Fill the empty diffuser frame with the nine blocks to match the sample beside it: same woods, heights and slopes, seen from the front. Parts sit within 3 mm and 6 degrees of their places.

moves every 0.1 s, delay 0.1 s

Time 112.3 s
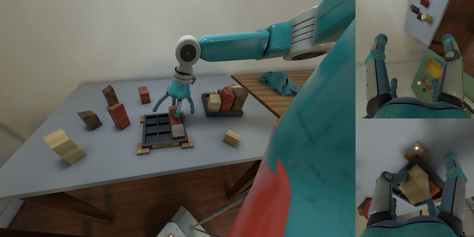C543 R495574338481598497516500401035t500476622i575500622m500525622r424500622e576511332 L396489186490552585592537488126t500573623i573500623m500427623r427500623e430522115 E454543

R500501500t500517492m500473486
Rt500506498m500490497
Rt500499500m500501500
R501500500t500498500m500502500
Rt500497500m500503500
R501498499t500497500m500504501
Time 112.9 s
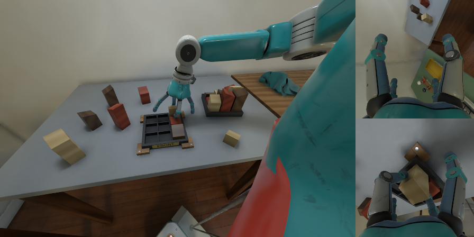C543 R495574338481598497516500401040t500473623i575500622m500526622r424500622e576511332 L396489186490552585592537488126t500573623i573500623m500427623r427500623e430522115 E454543

R501493499i501500499m500504501r499500499
R501487499t500497500i504500498m500506501r496500498
R504479498500498500500t500496500i512500494m500506500r490500495
R510474495500496499500t500496500i512500493m500505500r485500491e511489503
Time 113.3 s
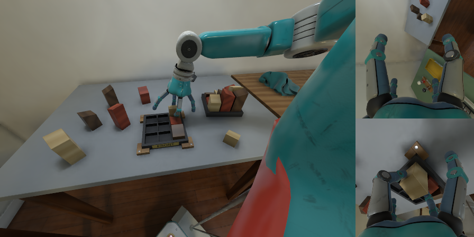C543 R496569337482598496517499401049t500469623i580500619m500532623r420500620e578509333 L396489186490552585592537488126t500573623i573500623m500427623r427500623e430522115 E454543

R523476489501491499500i514500491r487500491
R535483482501485499500i510500493r490500493
R542490479501482498500t500499501i508500494
R543497477501482498500m500500501r496500497
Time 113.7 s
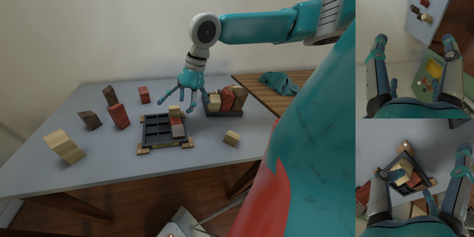C543 R509562331484599495536501407055t500466623i594500611m500534623r406500610e589500332 L396489186490552585592537488126t500573623i573500623m500427623r427500623e430522115 E454543

R543502477501482498500
R544505477501481498500
R544507477501481499500r499500499
R543508477500482499500
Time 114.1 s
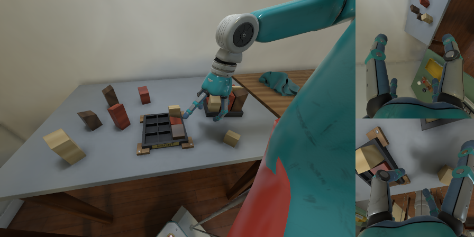C543 R528564321489599493560501420056t500465624i596500609m500535623r404500609e603488328 L396489186490552585592537488126t500573623i573500623m500427623r427500623e430522115 E454543

R539510479500484499500
R533511482500486499500
R526511486500489499500
R519511490500492499500
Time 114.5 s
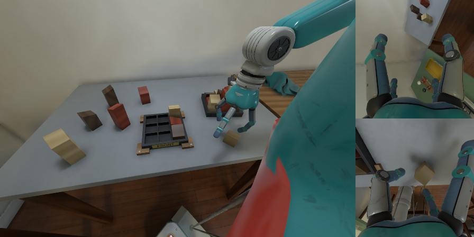C543 R543569313492599491576500435055t500465624i596500609m500534623r404500608e609480325 L396489186490552585592537488126t500573623i573500623m500427623r427500623e430522115 E454543

R511509495
R504507498500498500500
R501504500
hold
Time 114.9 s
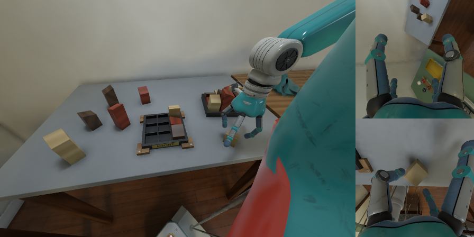C543 R546572312493599491579500438055t500465624i596500609m500534623r404500608e610480324 L396489186490552585592537488126t500573623i573500623m500427623r427500623e430522115 E454543

R500499500
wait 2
R500503501t500501500m500499500e502508496
R501508501e502510496
R501512501
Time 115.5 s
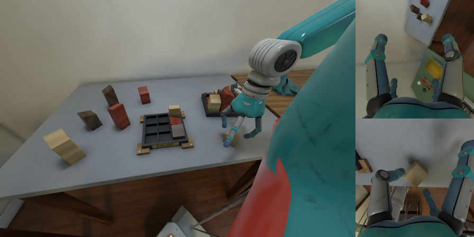C543 R545573312493599491579500438055t500466624i596500609m500534623r404500608e611482323 L396489186490552585592537488126t500573623i573500623m500427623r427500623e430522115 E454543

R501513501
R500510501
R500507500
hold
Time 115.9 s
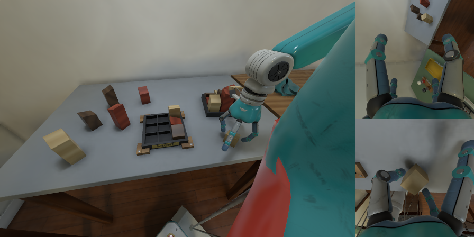C543 R546578312493599491579500438054t500466624i596500609m500534623r404500608e611487322 L396489186490552585592537488126t500573623i573500623m500427623r427500623e430522115 E454543

hold
R500499500
hold
Rt500505500m500495500
Rt500506500m500494500
Rt500506500m500494500
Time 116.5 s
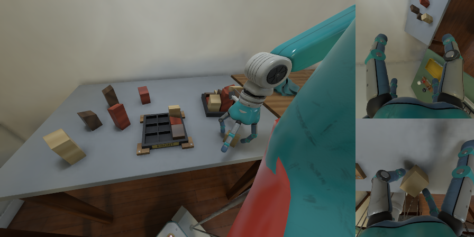C543 R546579312493599491578500438049t500469624i596500609m500532623r404500608e611487322 L396489186490552585592537488126t500573623i573500623m500427623r427500623e430522115 E454543

Rt500506500m500494500
Rt500502499m500498499
Rt500509496i499500501m500487495r502500502
Rt500517492i495500504m500476488r505500504
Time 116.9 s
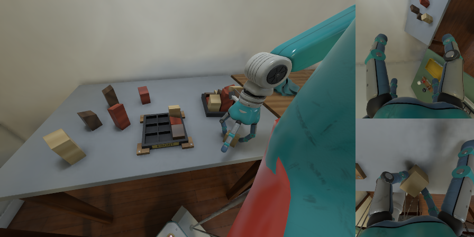C543 R546579312493599491578500438040t500474624i596500609m500527624r404500608e611487322 L396489186490552585592537488126t500573623i573500623m500427623r427500623e430522115 E454543

Rt500523489m500468483r505500504
R500498500501501500500t500524488i495500504m500467481r505500504
R499492501501503500500i495500504r505500504
R497485502502505499500t500523488i495500504r505500504
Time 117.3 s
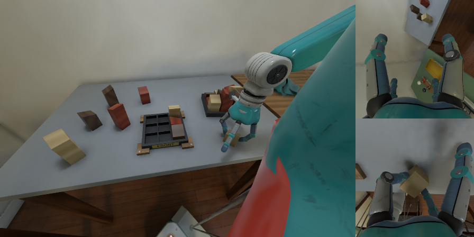C543 R546579312493599491578500437036t500476622i591500613m500525622r409500613e611487322 L396489186490552585592537488126t500573623i573500623m500427623r427500623e430522115 E454543

R493481505502511499500t500522488i494500504m500468482r506500504
R488481508503518499500t500522489i494500504r506500504
R483482509503525498500i494500504m500469483r506500504
R480483510503529499500i494500503r506500503
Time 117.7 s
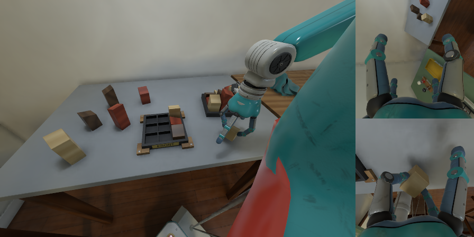C543 R542571315493600497563502423036t500476622i584500618m500525622r416500618e610486323 L396489186490552585592537488126t500573623i573500623m500427623r427500623e430522115 E454543

R478484510504530500500e493521500
R478486510504531501500e492525498
R478487508503531503500t500521489i497500501r503500501e490526497
R477488508503531504500i496500502r504500502
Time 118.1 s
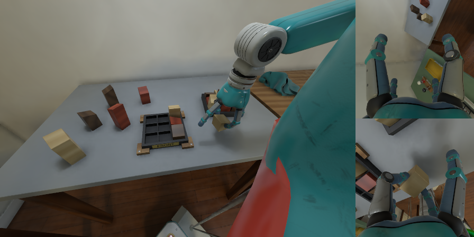C543 R534566319492600504528506404036t500476622i579500620m500525622r421500620e607493323 L396489186490552585592537488126t500573623i573500623m500427623r427500623e430522115 E454543

R477488507502531504500
R477488506502530505500
R477489505501530506500
R477490504500531507500
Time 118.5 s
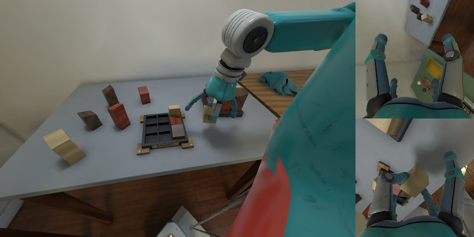C543 R524561322489599512482510402036t500476622i575500622m500525622r425500622e601504322 L396489186490552585592537488126t500573623i573500623m500427623r427500623e430522115 E454543

R478490503499531507500
R479490502499530507500e479528492
R479490501498530507500
R480491500496530507500
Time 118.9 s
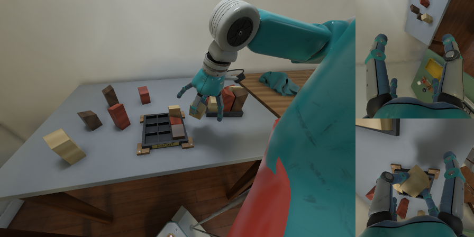C543 R513557324485597517436504423036t500476622i575500622m500525622r425500622e590518319 L396489186490552585592537488126t500573623i573500623m500427623r427500623e430522115 E454543

R480491499496530506500
R481491498495531505500e476511503
R482491498495531505500e479498513
R483492497494530505500e481492517
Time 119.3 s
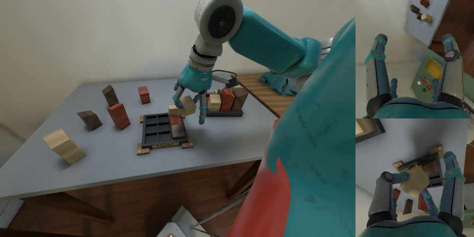C543 R505554323484597518411494455036t500476622i575500622m500525622r425500622e582524318 L396489186490552585592537488126t500573623i573500623m500427623r427500623e430522115 E454543

R485493496493530504500e481491517
R486493495493531503500e481490516
R486493494494531503500e481489516
R487493494494531502500e480488515
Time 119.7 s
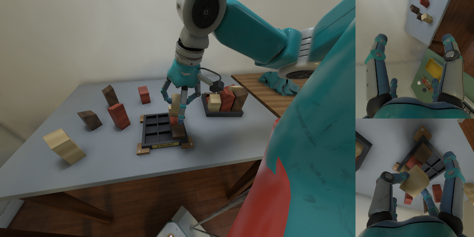C543 R498551321486598515401486505036t500476622i575500622m500525622r425500622e572519327 L396489186490552585592537488126t500573623i573500623m500427623r427500623e430522115 E454543

R489494494493531500500e480487515
R489495494493531500500e480486514
R490496493494531499500e480486513
R491496492495531498500e479485513
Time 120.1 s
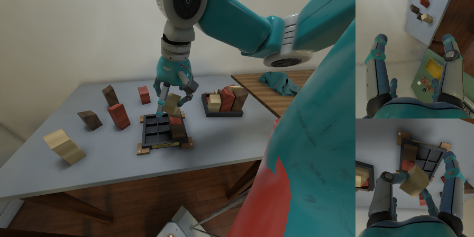C543 R493549319491599512411487544036t500476622i575500622m500525622r425500622e565514332 L396489186490552585592537488126t500573623i573500623m500427623r427500623e430522115 E454543

R492497492495531497500e479484512
R492499493496531496500e480483511
R493503493497532495500e479483510
R494506493498531494500e480485508
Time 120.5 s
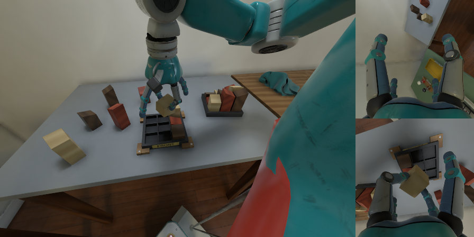C543 R489549315501600507445495583036t500476622i575500622m500525622r425500622e554506338 L396489186490552585592537488126t500573623i573500623m500427623r427500623e430522115 E454543

R495512493499528494500e482489505
R495518494499523495500e486498500
R497523497500515497500e493508496
R499523498500508499500
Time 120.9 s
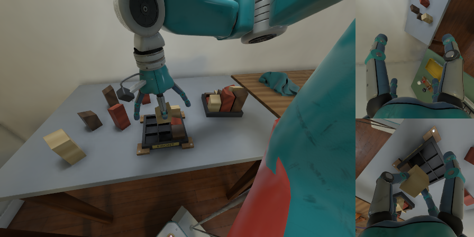C543 R487555313511599503480499598036t500476622i575500622m500525622r425500622e548505338 L396489186490552585592537488126t500573623i573500623m500427623r427500623e430522115 E454543

R500517499
R500510500500501500500
hold
hold
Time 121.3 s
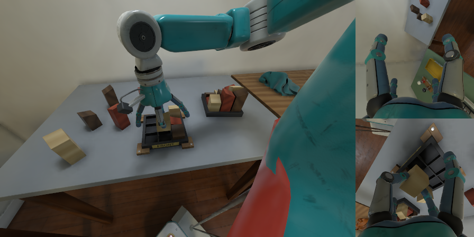C543 R487562313512599503484499599036t500476622i575500622m500525622r425500622e548507337 L396489186490552585592537488126t500573623i573500623m500427623r427500623e430522115 E454543

R501499499
hold
hold
hold
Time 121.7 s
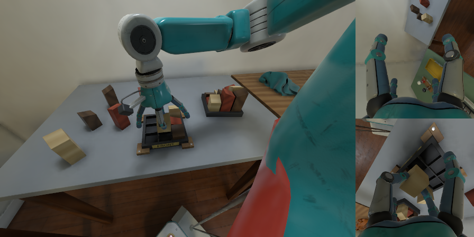C543 R487562313512599503484499599036t500476622i575500622m500525622r425500622e548507337 L396489186490552585592537488126t500573623i573500623m500427623r427500623e430522115 E454543

R500502499
R500507499501500499500
R500513499
R500517499
R500516500
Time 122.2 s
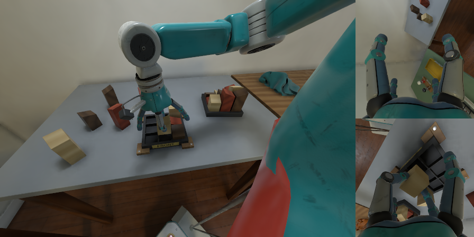C543 R487567312513599503484499599036t500476622i575500622m500525622r425500622e547510335 L396489186490552585592537488126t500573623i573500623m500427623r427500623e430522115 E454543

R500512500
R500507499
hold
R501500500
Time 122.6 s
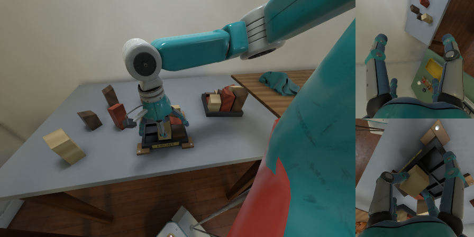C543 R487572312513599503484499599036t500476622i575500622m500525622r425500622e548511334 L396489186490552585592537488126t500573623i573500623m500427623r427500623e430522115 E454543

hold
hold
R500498500
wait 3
R500500500
R500501501500500499500
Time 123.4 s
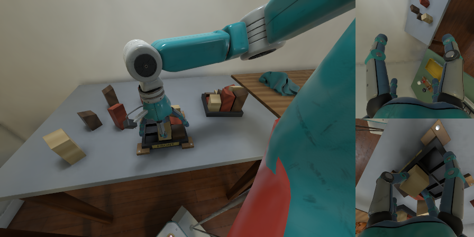C543 R487572312513599503484499599036t500476622i575500622m500525622r425500622e548511334 L396489186490552585592537488126t500573623i573500623m500427623r427500623e430522115 E454543

R500502500
R500503500
R500504500
R500505500
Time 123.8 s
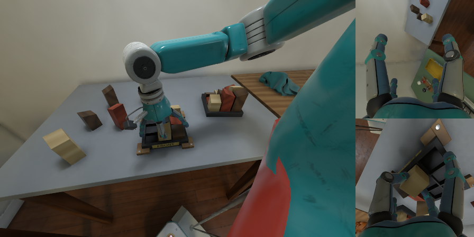C543 R487573313514599503484499599036t500476622i575500622m500525622r425500622e547512334 L396489186490552585592537488126t500573623i573500623m500427623r427500623e430522115 E454543

R500505500
R500505500
R500503500
R501502500
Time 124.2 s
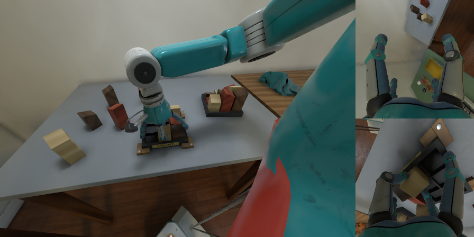C543 R487576313514599503484499599036t500476622i575500622m500525622r425500622e547513333 L396489186490552585592537488126t500573623i573500623m500427623r427500623e430522115 E454543

hold
hold
R500499500
hold
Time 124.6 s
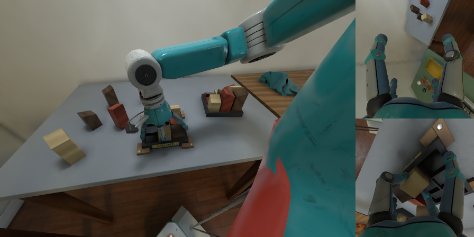C543 R487576313514599503484499599036t500476622i575500622m500525622r425500622e547513333 L396489186490552585592537488126t500573623i573500623m500427623r427500623e430522115 E454543

hold
R500500500t500512495m500483493
Rt500499500m500499500
Rt500499500m500501500
R501499500t500498500m500502500
R501498500t500497500m500503500
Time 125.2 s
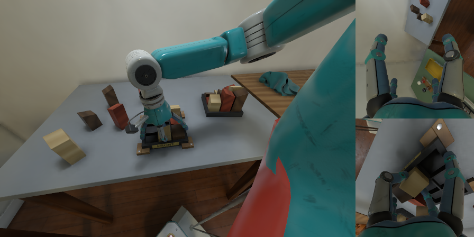C543 R487577313514599503484499599040t500474623i575500622m500527623r425500622e547513333 L396489186490552585592537488126t500573623i573500623m500427623r427500623e430522115 E454543

R500496500t500497500m500503500
R499492500501500500500
R498486500502501502500t500497500i504500498m500503500r496500498
R494481501503502507500t500496500i512500494m500504500r488500494
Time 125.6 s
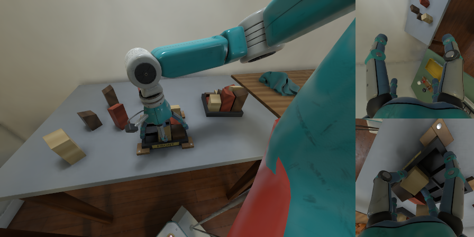C543 R487574313513599504484498599046t500470623i575500622m500530623r425500622e547512334 L396489186490552585592537488126t500573623i573500623m500427623r427500623e430522115 E454543

R488478502505503512500t500496500i512500493m500504500r484500490
R481476504507505517500t500497500i511500493r486500490
R475476505509507522500e507496503
R472476507509508525500i506500496r493500494
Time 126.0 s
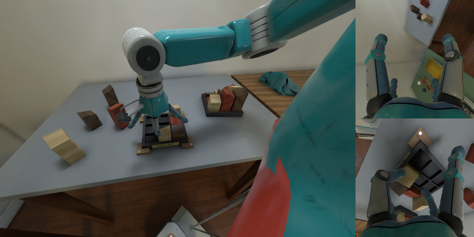C543 R480565314494599512492487599054t500466623i587500616m500534623r411500615e550510335 L396489186490552585592537488126t500573623i573500623m500427623r427500623e430522115 E454543

R469477507507508525500
R465478507505509525500r495500496
R461477508503510524500i505500496r495500496
R457477510500510520500i505500496r497500497
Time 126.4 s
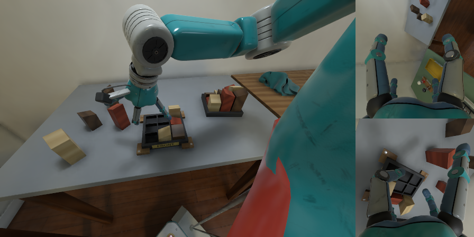C543 R464556318461589525512478597055t500466623i592500613m500534623r407500612e551513334 L396489186490552585592537488126t500573623i573500623m500427623r427500623e430522115 E454543

R454478511497511516500r497500498e476504495
R451478512494512510500i502500498r498500498
R449480513492512504500
R448484513490513498500
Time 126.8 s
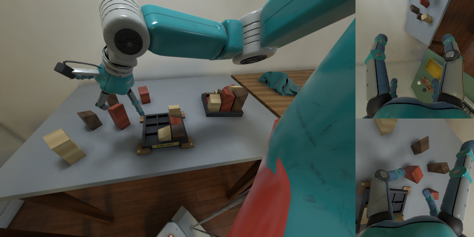C543 R444546323449581527532488594055t500466623i595500609m500534623r405500609e536513331 L396489186490552585592537488126t500573623i573500623m500427623r427500623e430522115 E454543

R448488512489513494500i502500498
R451496511490513491500e440478483
R456506510491512490500e443476479
R466519508494510492500
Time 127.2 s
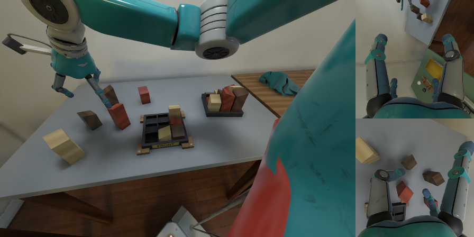C543 R422544328462590523549498587055t500466623i594500610m500534623r404500608e511505323 L396489186490552585592537488126t500573623i573500623m500427623r427500623e430522115 E454543

R478531506496507495500
R489534504499504498500
R496529502
R500521501500500500500
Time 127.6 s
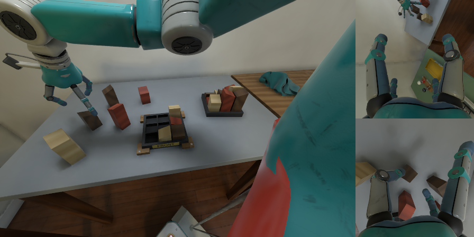C543 R414557330471593521556499583055t500466623i594500610m500534623r404500608e502505315 L396489186490552585592537488126t500573623i573500623m500427623r427500623e430522115 E454543

R501513500
R501506500
hold
hold
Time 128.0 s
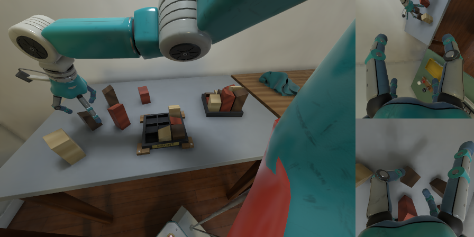C543 R414562330471593521556499583055t500466623i594500610m500534623r404500608e501506314 L396489186490552585592537488126t500573623i573500623m500427623r427500623e430522115 E454543

hold
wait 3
R501498500
hold
hold
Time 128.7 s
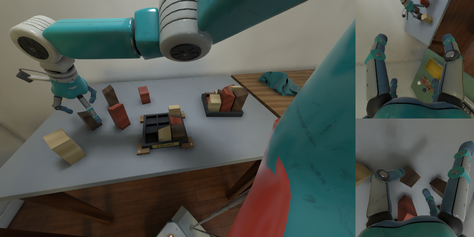C543 R414562330471593521556499583055t500466623i594500610m500534623r404500608e502506314 L396489186490552585592537488126t500573623i573500623m500427623r427500623e430522115 E454543

R501503500t500501500i502500498
R501509500t500503499m500496499r501500501
R500515500t500500501m500500501r500500501
R500517499i503500497m500500501
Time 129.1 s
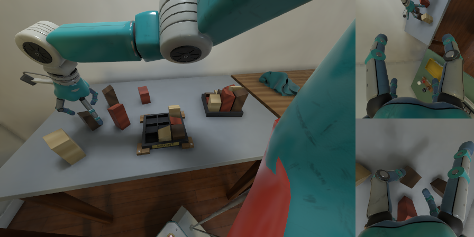C543 R414566330471593521556499583052t500467623i594500611m500533623r404500608e501507312 L396489186490552585592537488126t500573623i573500623m500427623r427500623e430522115 E454543

R500516499t500499500
R500514500
R501511500r499500499
R501507499
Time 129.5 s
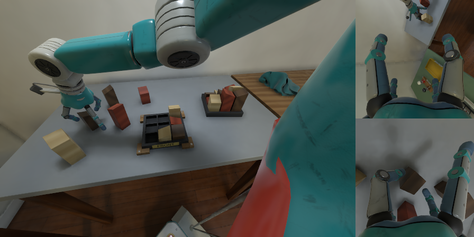C543 R414572330471593521556499583054t500466623i594500611m500534624r405500610e500508310 L396489186490552585592537488126t500573623i573500623m500427623r427500623e430522115 E454543

R500503500
hold
hold
R501498499
hold
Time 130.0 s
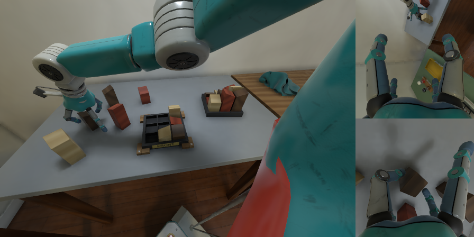C543 R414574330471593521556499583054t500466623i594500611m500534624r405500610e500508309 L396489186490552585592537488126t500573623i573500623m500427623r427500623e430522115 E454543

hold
Rt500503500i502500498m500495499
Rt500510500m500494499
Rm500494500
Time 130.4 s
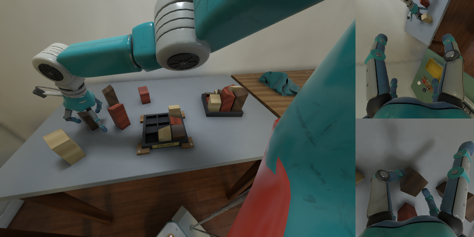C543 R414573330471593521556499583047t500470623i594500611m500530623r405500610e500508309 L396489186490552585592537488126t500573623i573500623m500427623r427500623e430522115 E454543

Rt500504500m500495500
Rt500498500m500495500
Rt500505499m500493498r499500499
Rt500516493i501500499m500478490r501500501
Rt500526487i498500502m500467480r504500503
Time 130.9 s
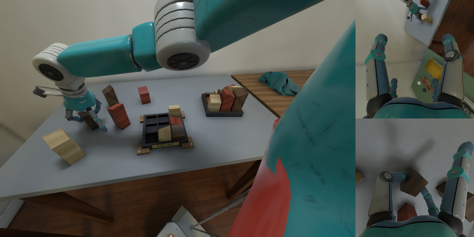C543 R414573330471593521556499583037t500475623i593500611m500526623r406500610e500508309 L396489186490552585592537488126t500573623i573500623m500427623r427500623e430522115 E454543

R500497500t500525486i495500504m500466478r506500505
R500491500t500524487i495500504m500467480r506500504
R500481500499499500500t500523488i495500504m500468481r505500504
R501470500i496500503r506500504e507492514
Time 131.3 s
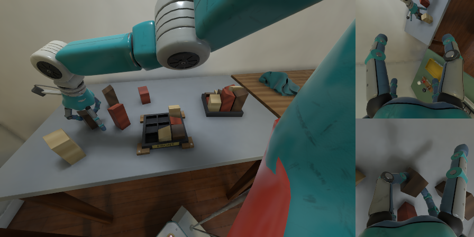C543 R414570330471593520556500583035t500476622i588500615m500525622r412500615e501508310 L396489186490552585592537488126t500573623i573500623m500427623r427500623e430522115 E454543

R504461500500497501500r506500504e510492519
R509454499502492502500t500522489i498500501m500468482r503500502e518493525
R516451498504487502500r503500502
R523457498507481502500
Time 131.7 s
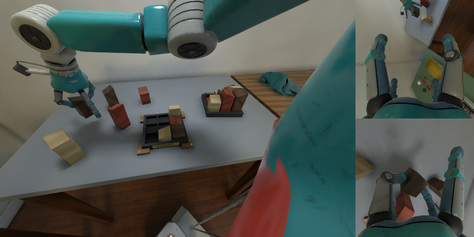C543 R416555330467592519549499587035t500476622i585500618m500525622r417500618e505506318 L396489186490552585592537488126t500573623i573500623m500427623r427500623e430522115 E454543

R528467498510476503500i497500502
R531477497512475503500
R532484497514475503500i496500502m500469482r499500499
R531489497516475502500i499500500
